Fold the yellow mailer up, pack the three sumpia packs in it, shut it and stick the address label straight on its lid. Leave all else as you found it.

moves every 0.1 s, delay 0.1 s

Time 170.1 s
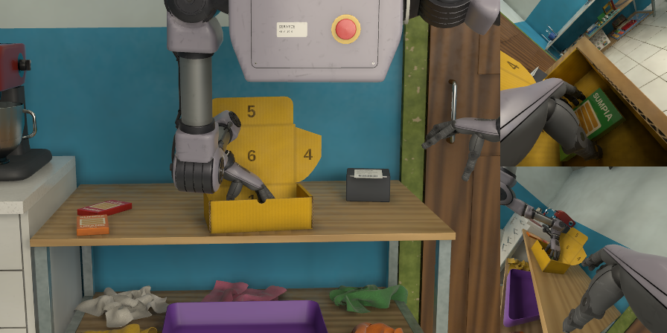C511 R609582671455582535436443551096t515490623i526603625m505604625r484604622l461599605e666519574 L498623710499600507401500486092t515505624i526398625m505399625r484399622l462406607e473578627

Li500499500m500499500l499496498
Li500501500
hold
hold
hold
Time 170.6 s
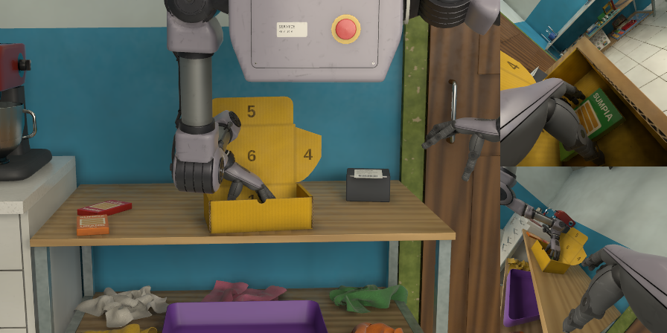C511 R609582671455582535436443551096t515490623i526603625m505604625r484604622l461599605e666519574 L498623710499600507401500486096t515510624i526397625m505397625r484397622l461401605e473577627

L494475498t500499501i500501501m500501500r500501500l500499500
L487450495
L474445491
L462453488
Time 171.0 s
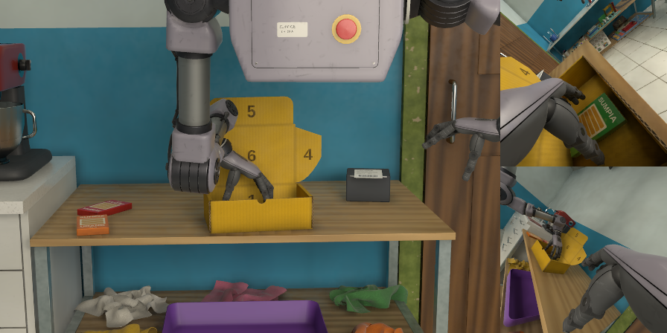C511 R609582671455582535436443551096t515490623i526603625m505604625r484604622l461599605e666519574 L495613709499600507401500486096t515510624i526397625m505397625r484397622l461401605e469577627

L450467487
L442480488499499500500
L437489489
L437494490
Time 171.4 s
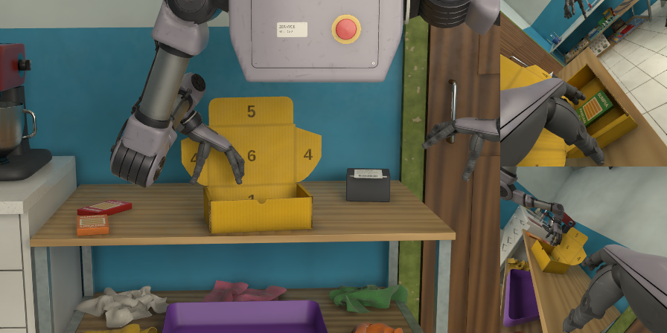C511 R609581671455582535436443551096t515490623i526603625m505604625r484604622l461599605e666519574 L475598704499600507401500485096t515509624i526398626m505398625r484397622l461401605e438570624

L437497490
L438497492500499500500
L437498495500498500500
L436500498
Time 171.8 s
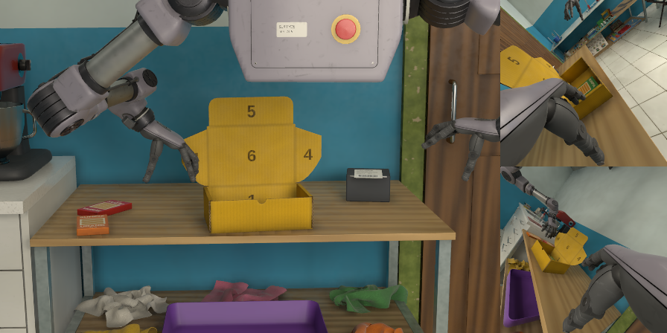C511 R609582671455582535436443551096t515490623i526603625m505604625r484604622l461599605e666519574 L448596700499600507401500484096t515509624i526398626m505398625r484397622l461401605e403541618

L436503501500498500500
L437505504500498500500
L437505504500498500500
L443504504500498500500
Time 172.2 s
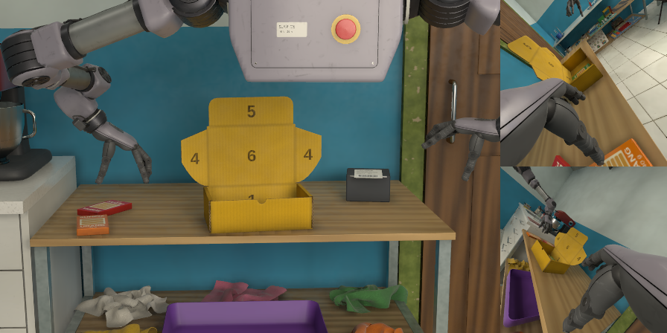C511 R609582671455582535436443551096t515490623i526603625m505604625r484604622l461599605e666519574 L419597701499600507402500481096t515509624i526398626m505398625r484397622l461401605e394522620

L465503502
L489502500
hold
hold
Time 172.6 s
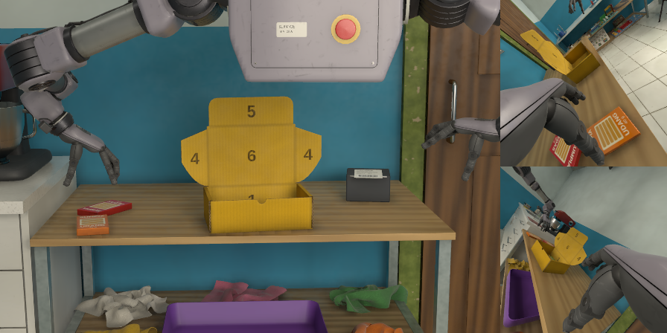C511 R609582671455582535436443551096t515490623i526603625m505604625r484604622l461599605e666519574 L403598702499600507402501480096t515509624i526398626m505398625r484397622l461401605e395524623

hold
hold
L501518500t500498501i500501500r500502500
L502536501t500493502i500503501m500502500l500501501
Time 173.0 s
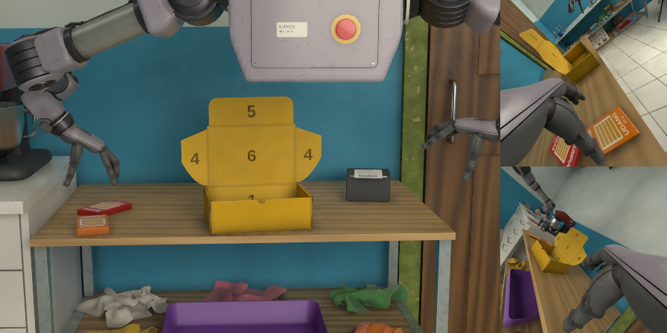C511 R609582671455582535436443551096t515490623i526603625m505604625r484604622l461599605e666519574 L403598702499600507402500480096t515509624i526398626m505398625r484397622l461401605e395524623

L504541500t500499500i500500499m500501500l500499499
L502536500t500498500i500501500l500501501
L499529500t500489502i500507501m500503500
L500524500t500502500i500497499m500501500
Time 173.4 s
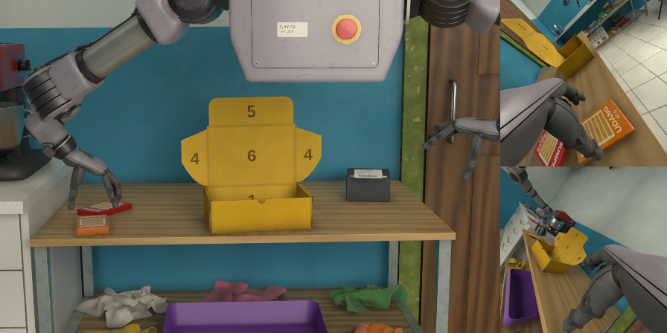C511 R609582671455582535436443551096t515490623i526603625m505604625r484604622l461599605e666519574 L404614702499600507402501480090t515505625i525402627m505399625r484399622l461402606e404540625

L501521500t500498500m500501500
L501519500t500492500i501496499m500502500
L500511501t500482501i500503500m500504500
Lt500507499i500496499m500499500
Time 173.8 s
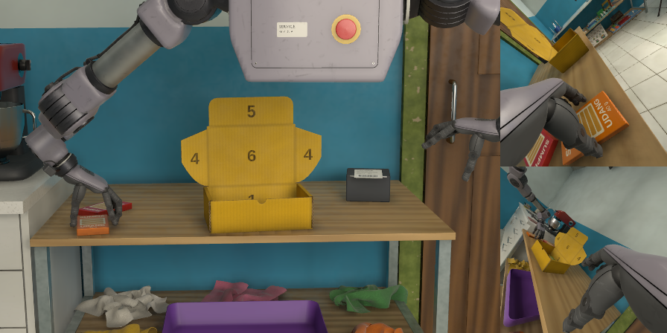C511 R609582671455582535436443551096t515490623i526603625m505604625r484604622l461599605e666519574 L404623702499600507402501480085t515502626i525403627m505400625r484399622l461402605e410546629

L500500500t500513498i501491497
Lt500515497i501490496
Lt500504499i501495499m500502500r500502500l500499499
Lt500496500i500500499m500505500r500505500l500501501
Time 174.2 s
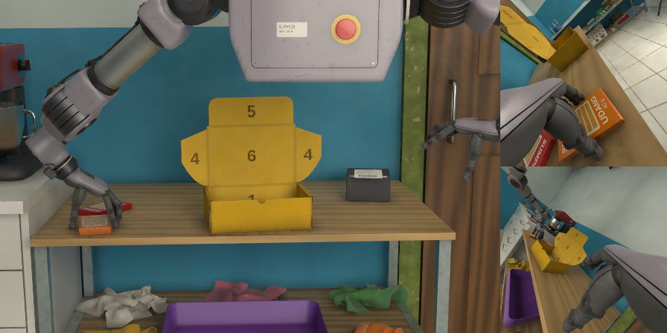C511 R609582671455582535436443551096t515490623i526603625m505604625r484604622l461599605e666519574 L404624702499600507402500480092t515507625i525400626m505400625r484399622l461402605e410547629

Lr500505500l500499500
Lt500495500i500504500m500505500r500505500l500501501
Lt500496500i500504500m500505500r500505500
Lt500496500i500505500m500505500r500505500l501504502
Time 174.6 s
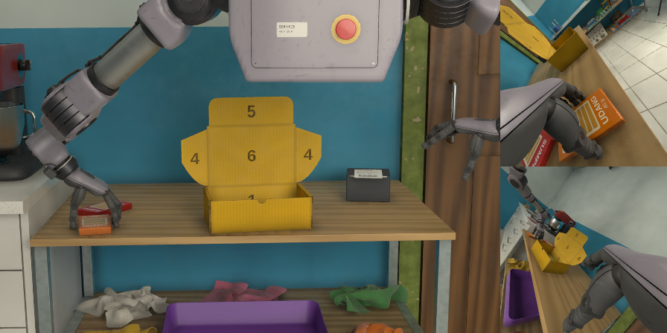C511 R609582671455582535436443551096t515490623i526603625m505604625r484604622l461599605e666519574 L404624702499600507402500480084t515503625i525401625m505405625r485405622l461402605e410547629

Lt500496500i500504500m500505500r500505500l501504502
Lt500496500i500504500m500505500r500505500l501504502
Lt500496500i500504500m500505500r500505500l501504502
Lt500501500i500504500m500499500r500505500l501504502
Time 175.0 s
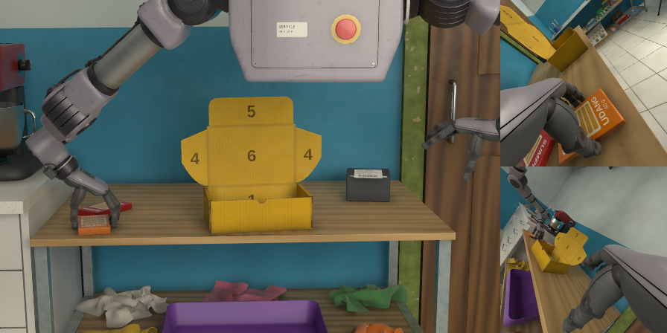C511 R609582671455582535436443551096t515490623i526603625m505604625r484604622l461599605e666519574 L404624702499600507402500480075t515499625i525407626m505411625r485411621l462406607e410547629

Li500504500m500499500r500500501l501504501
Li500504500r500499500l501504501
Li500504500l501504500
Li500499500l500502499
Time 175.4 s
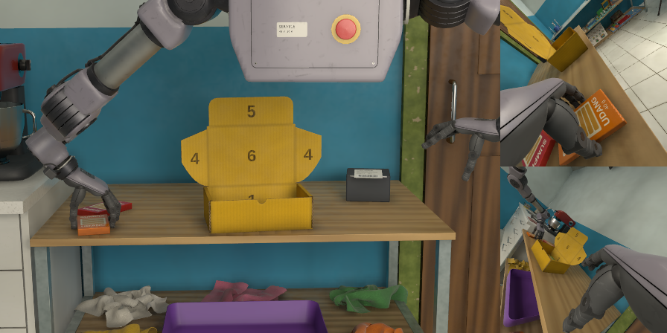C511 R609582671455582535436443551096t515490623i526603625m505604625r484604622l461599605e666519574 L404624702499600507402500480074t515500624i524412626m505411625r486412622l464414610e410547629

Lt500494501i500501500m500501500r500501500l500500499
Lt500490501i500504500m500503500
hold
Lr500502500
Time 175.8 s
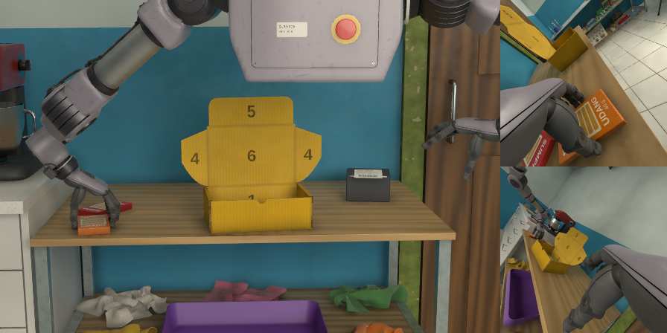C511 R609582671455582535436443551096t515490623i526603625m505604625r484604622l461599605e666519574 L404624702499600507402500480072t515498625i524412625m505411626r486412622l464416610e410547629

Li500505500
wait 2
L504474500
L512451500
L529452498499502500500
L549465496499503500500
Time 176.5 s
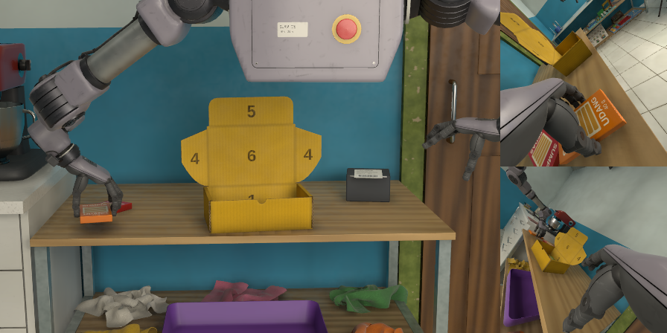C511 R609581671455582535436443551096t515490623i526603625m505604625r484604622l461599605e666519574 L406617703498600507402500480071t515498625i524412625m505412626r486412622l464416610e404540624

L560473495500503499500
L554477496500503499500
L533485498
hold
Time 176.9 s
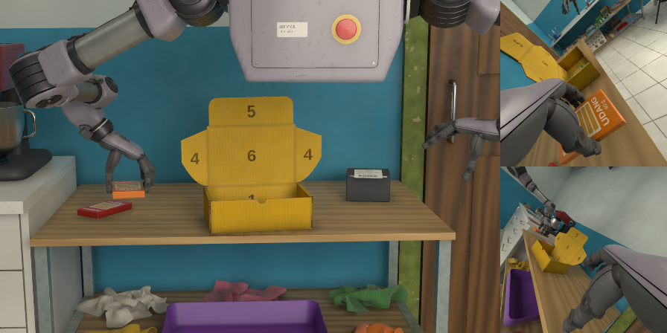C511 R609582671455582535436443551096t515490623i526603625m505604625r484604622l461599605e666519574 L426602701498600507401499484071t515498625i524412625m505412626r486412622l464416610e398532619

L501499500
hold
L504498500
L526493500500501499500
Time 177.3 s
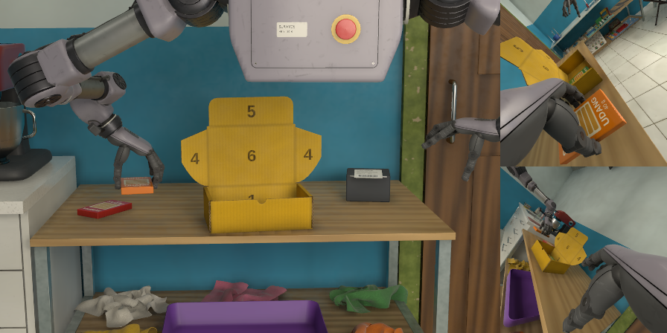C511 R609582671455582535436443551096t515490623i526603625m505604625r484604622l461599605e666519574 L432600700499600507401500484071t515498625i524412625m505412626r486412622l464416610e398531619

L549488501
L561490503500501500500
L563496506
L562500509
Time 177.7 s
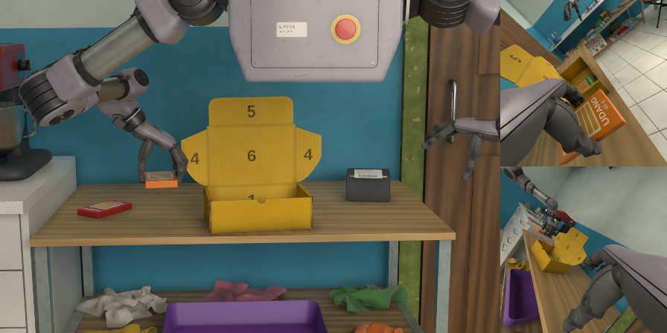C511 R609582671455582535436443551096t515490623i526603625m505604625r484604622l461599605e666519574 L449596700499600507401500486071t515498625i524412625m505412626r486412622l464416610e405544619

L564501510
L562503510
L561508511
L556522513
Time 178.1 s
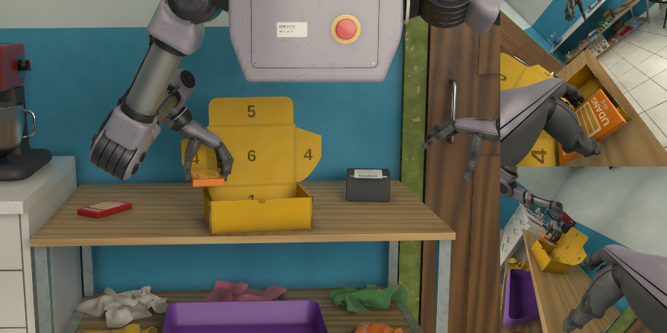C511 R609582671455582535436443551096t515490623i526603625m505604625r484604622l461599605e666519574 L473596704499600507401500486071t515498625i524412625m505412626r486412622l464416610e439570625

L546534513
L531540510
L516538507
L505530504
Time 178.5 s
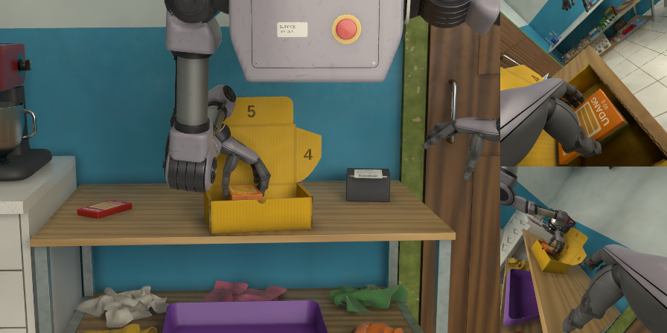C511 R609581671455582535436443551096t515490623i526603625m505604625r484604622l461599605e666519574 L496609709499600506401500486071t515498625i524412625m505412626r486412622l464416610e470577628

L501520501
L499510500
L499504500
hold
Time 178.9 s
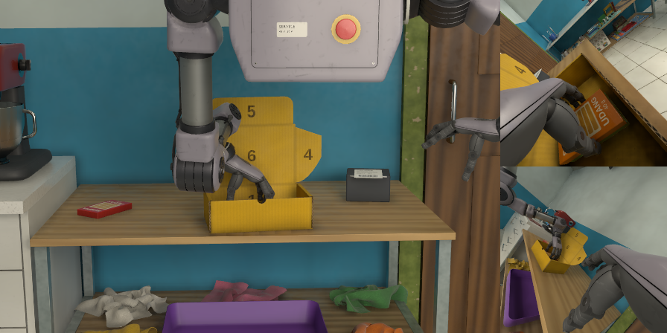C511 R609582671455582535436443551096t515490623i526603625m505604625r484604622l461599605e666519574 L498618710499600506401500486071t515498625i524412625m505412626r486412622l464416610e473577627

hold
Lt501494500i500503500
Lt500498500i500501500m500501500r500501500
Lt500501500i500499500m500499500r500499500
Ll500499500
Lt500501500i500499500m500498500r500498500l500498500
Li500499500
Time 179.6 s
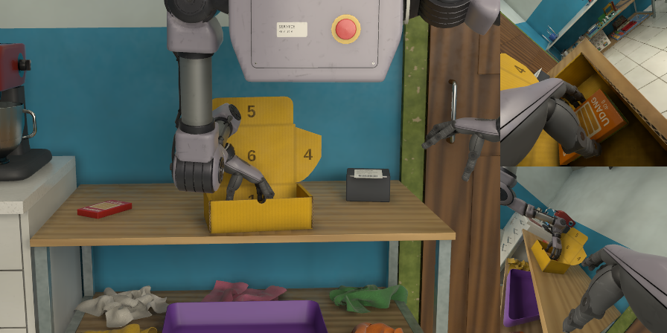C511 R609582671455582535436443551096t515490623i526603625m505604625r484604622l461599605e666519574 L498619710499600507401500486074t515500625i524411625m505411626r486412622l464416610e473577627

Lt500503500i500497500m500497500r500497500
Lt500507500i501492500m500492500r499492500l499496499
Lt500510499i501491501m500488500r499487500l498490497
Li501490500m500489500r499489500l498489496
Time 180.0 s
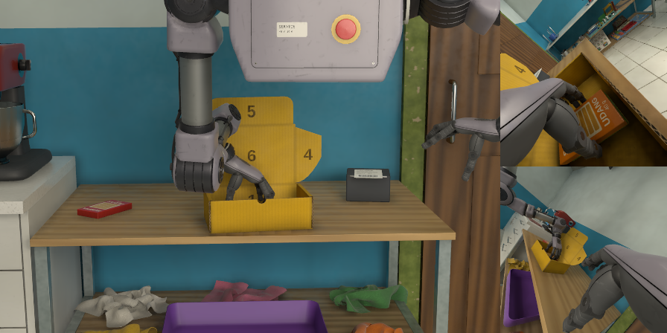C511 R609582671455582535436443551096t515490623i526603625m505604625r484604622l461599605e666519574 L498619710499600507401500486081t515503625i525407625m505407626r485408622l464413609e473577627

Ll498491496
Lt500501500l499495498
Lt500499501
hold
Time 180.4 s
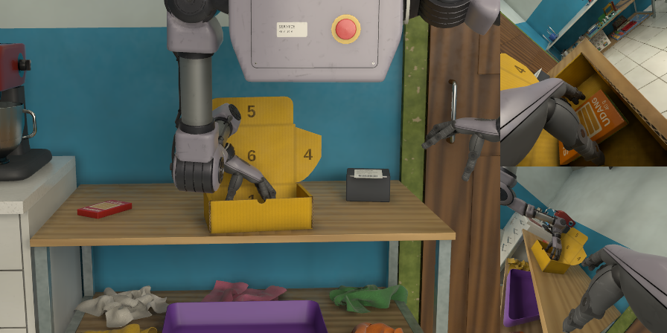C511 R609582671455582535436443551096t515490623i526603625m505604625r484604622l461599605e666519574 L498619710499600507401500486096t515511624i526397625m505396626r484397622l461403606e473577627

hold
hold
L493475497m500501499r500501500l500499500
L484452494500499500500i500501500l500501500
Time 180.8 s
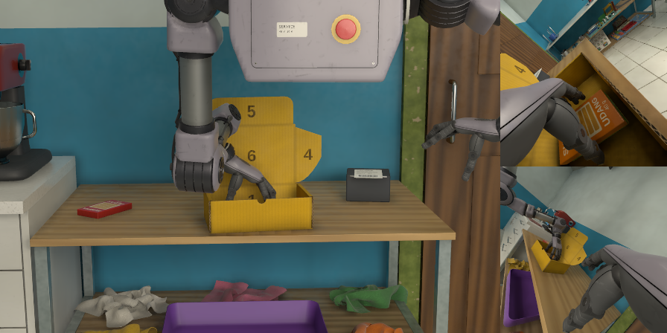C511 R609582671455582535436443551096t515490623i526603625m505604625r484604622l461599605e666519574 L498619710499600507401500486096t515509624i526397625m505396626r484397622l461400604e473577627

L470450490500494500500m500501500
L461463486500487500500
L460477485500479500500
L466489489499472500500
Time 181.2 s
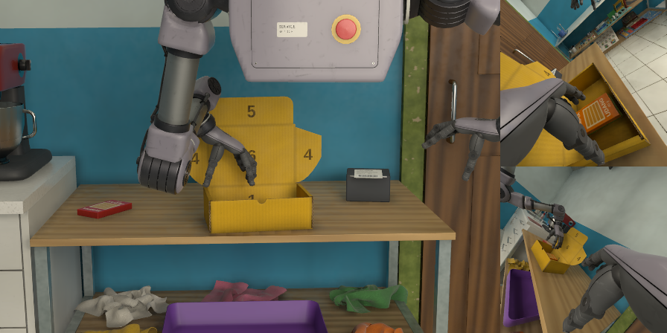C511 R609582671455582535436443551096t515490623i526603625m505604625r484604622l461599605e666519574 L484599706498600507404500472096t515509624i526398625m505397625r484398622l462404606e456576624

L470496492499469499500l499496498
L471498493500469500500
L470498492501469500500
L471498492501469500500
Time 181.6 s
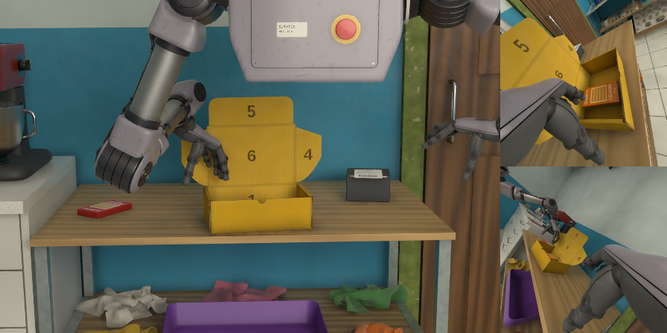C511 R609582671455582535436443551096t515490623i526603625m505604625r484604622l461599605e666519574 L470597702495600505426500433096t515509624i526398625m505398625r484398622l461403606e438572611

L471498492500469500500
L471498493500469500500
L470499493500469501500
L470499493500469501500
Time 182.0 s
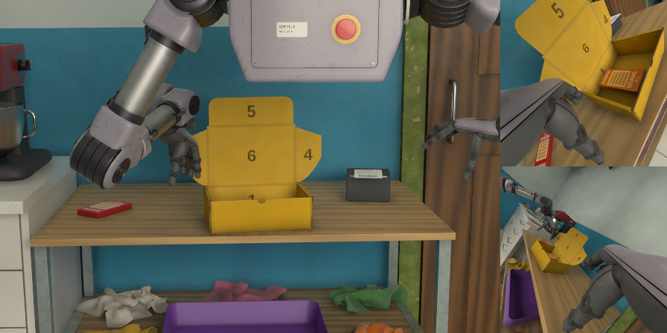C511 R609582671455582535436443551096t515490623i526603625m505604625r484604622l461599605e666519574 L457596699494600503465500406096t515509624i526398625m505398625r484398622l461402605e429567600

L471499494500469500500
L469499497500468500500
L466499505499468501500
L463500516499469501500
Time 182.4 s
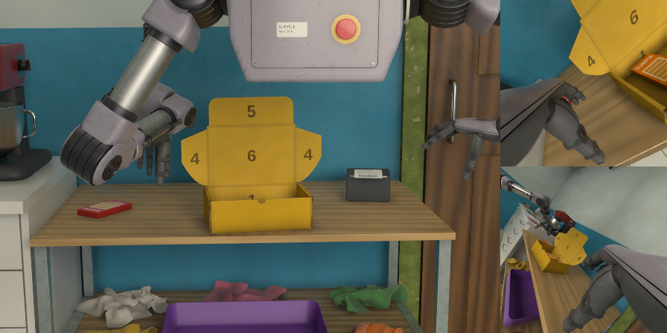C511 R609582671455582535436443551096t515490623i526603625m505604625r484604622l461599605e666519574 L444595697494600500512500401096t515509624i526398625m505398625r484398622l461402605e426564596

L462502532500472501500
L461503544500476501500
L461503551499478500500
L462503552499479500500
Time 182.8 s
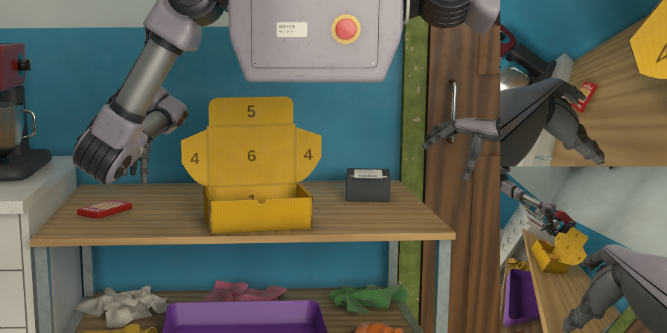C511 R609582671455582535436443551096t515490623i526603625m505604625r484604622l461599605e666519574 L428596712494600497549500413096t515509624i526398625m505398626r484398622l461402605e429567610

L462503552500478501500
L463503552500478501500
L463503552500478501500
L466503548500480501500
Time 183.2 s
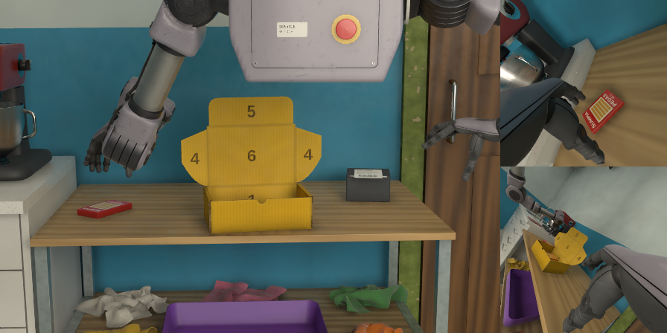C511 R609582671455582535436443551096t515490623i526603625m505604625r484604622l461599605e666519574 L411597734496600495575499434096t515509624i526398625m505398626r484398622l461402605e437566637

L479502530500488501500
L494501511
hold
hold
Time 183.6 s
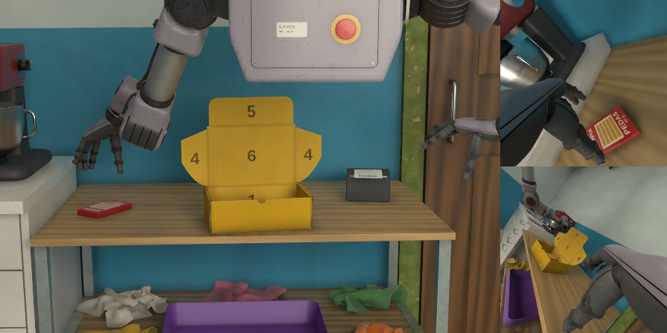C511 R609582671455582535436443551096t515490623i526603625m505604625r484604622l461599605e666519574 L403598745496600494584500445096t515509624i526398625m505398626r484398622l461402605e443559654

L501499501
hold
L500510500t500498500i500501500r500502500l500499500
L500527501t500493502i500504501m500501500
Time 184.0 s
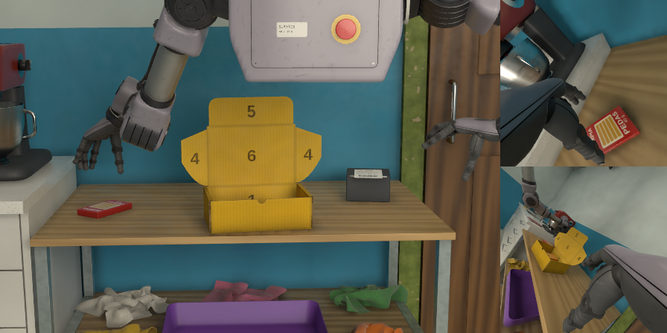C511 R609582671455582535436443551096t515490623i526603625m505604625r484604622l461599605e666519574 L404598745496600494584500445096t515509624i526398625m505398626r484398622l461402605e443559654

L500538501t500498500i500501500r500501500
L501539500m500502500
L500534500500501500500
L500527501
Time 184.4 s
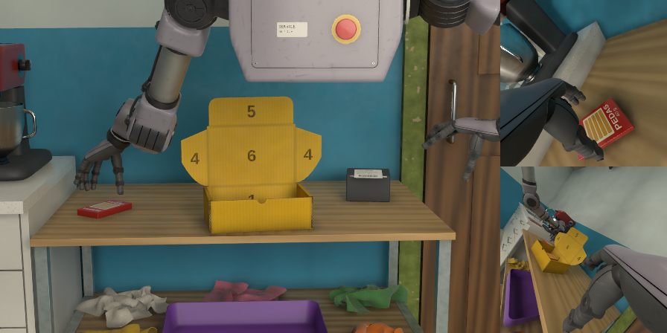C511 R609582671455582535436443551096t515490623i526603625m505604625r484604622l461599605e666519574 L404614745496600494583500445091t515506625i525400626m505399625r484399622l461402605e447560655

L500522501501500500500
L500520500
L500515499
hold
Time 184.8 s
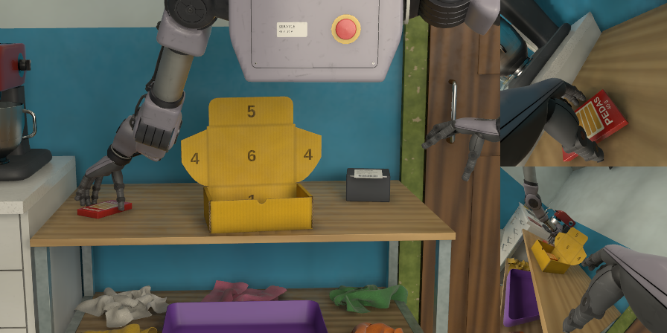C511 R609582671455582535436443551096t515490623i526603625m505604625r484604622l461599605e666519574 L404623745496600494583500445092t515506624i525400625m505399625r484399622l461402605e449559657

hold
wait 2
Lt500496500i500503500m500503500r500503500
Lt500494500i500505500m500505500r500505500l500501501
hold
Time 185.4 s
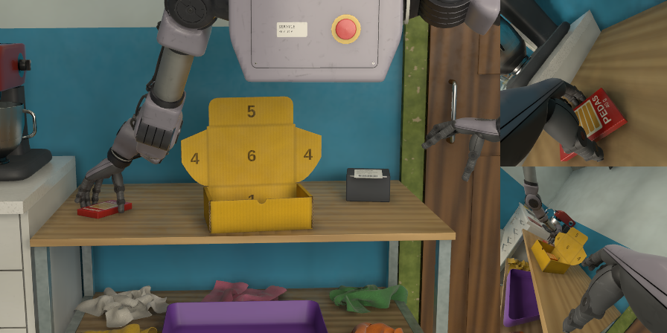C511 R609582671455582535436443551096t515490623i526603625m505604625r484604622l461599605e666519574 L404624745496600494583500445088t515504624i525402626m505401625r485401622l461401605e450559657

Lt500495500i500505500m500505500r500505500l501502501
Lt500494500i500505500m500505500r500505500l501504502
Lt500494500i500505500m500505500r500505500l501505502
Lt500494500i500505500m500505500r500505500
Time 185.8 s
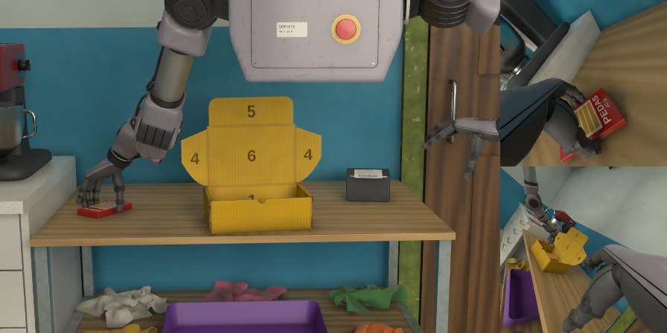C511 R609582671455582535436443551096t515490623i526603625m505604625r484604622l461599605e666519574 L404624745496600494583500445074t515497624i525408625m505407625r485407622l462406607e450559657

Lt500499500i500499500m500505500r500505500l501504501
Lt500496500i500501500m500500499r500505500l501504501
Lt500491501i500503501m500500499r500501500l501505501
Lt500488500i500505500
Lm500502500
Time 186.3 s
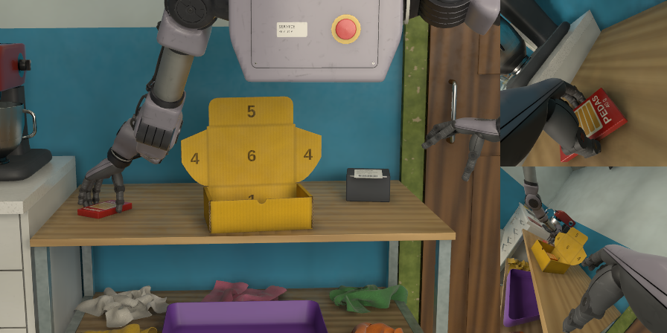C511 R609582671455582535436443551096t515490623i526603625m505604625r484604622l461599605e666519574 L404624745496600494583500445072t516496624i524409626m505409625r485410622l464413609e450559657

hold
Lt500491500i500505500m500503500
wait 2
L503476496500502500500
L508454489500505500500
L517459475500510500500
